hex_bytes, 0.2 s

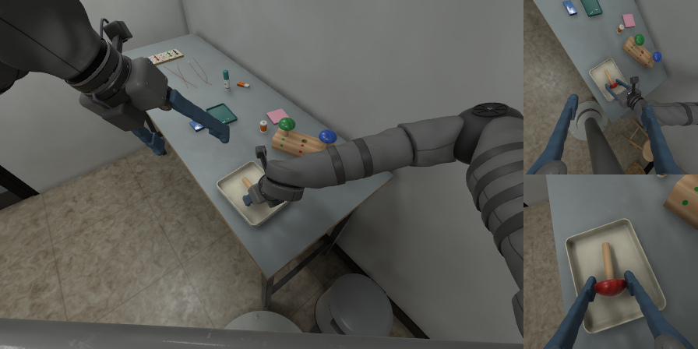R -13 587 377, -24 88 41, 87 0 50, 54. L -132 291 308, 31 90 30, 95 -31 -7, 124. Camera 620, 0 79 62, 100 0 0

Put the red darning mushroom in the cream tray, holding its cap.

800800800800800800540800800800800800800000
